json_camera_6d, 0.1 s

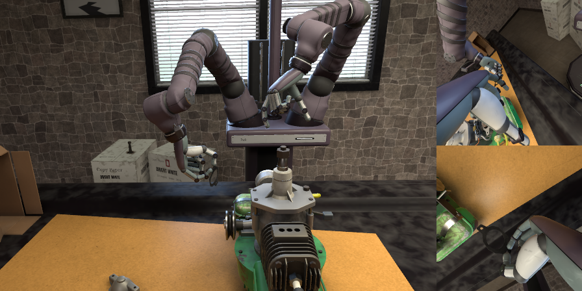R -9 70 988, 88 34 33, -43 87 25, 1, tips 17 29 122, 17 53 123, 7 36 68, -9 36 59, -23 34 53. L 207 -75 977, 19 96 21, 98 -16 -14, 72, tips 15 19 139, 15 -102 141, 7 -35 80, -9 -32 70, -22 -32 63. Camera 1316, -3 -95 -32
{"right": {"position": [-0.009, 0.070, 0.988], "rotation": [0.196, 0.363, -0.911, -0.429, 0.867, 0.253], "gripper": 0.001, "thumb": [0.017, 0.029, 0.122], "index": [0.017, 0.053, 0.123], "middle": [0.007, 0.036, 0.068], "ring": [-0.009, 0.036, 0.059], "little": [-0.023, 0.034, 0.053]}, "left": {"position": [0.207, -0.075, 0.977], "rotation": [0.100, -0.226, 0.969, 0.977, -0.160, -0.138], "gripper": 0.072, "thumb": [0.015, 0.019, 0.139], "index": [0.015, -0.102, 0.141], "middle": [0.007, -0.035, 0.080], "ring": [-0.009, -0.032, 0.070], "little": [-0.022, -0.032, 0.063]}}

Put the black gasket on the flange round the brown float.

{"right": {"position": [0.016, 0.049, 0.982], "rotation": [0.184, 0.396, -0.899, -0.143, 0.916, 0.374], "gripper": 0.000, "thumb": [0.016, 0.031, 0.120], "index": [0.018, 0.050, 0.121], "middle": [0.007, 0.036, 0.068], "ring": [-0.009, 0.035, 0.060], "little": [-0.023, 0.034, 0.054]}, "left": {"position": [0.204, -0.081, 0.959], "rotation": [0.290, -0.076, 0.954, 0.955, 0.078, -0.285], "gripper": 0.073, "thumb": [0.015, 0.019, 0.139], "index": [0.015, -0.102, 0.141], "middle": [0.007, -0.035, 0.080], "ring": [-0.009, -0.032, 0.070], "little": [-0.022, -0.031, 0.063]}}
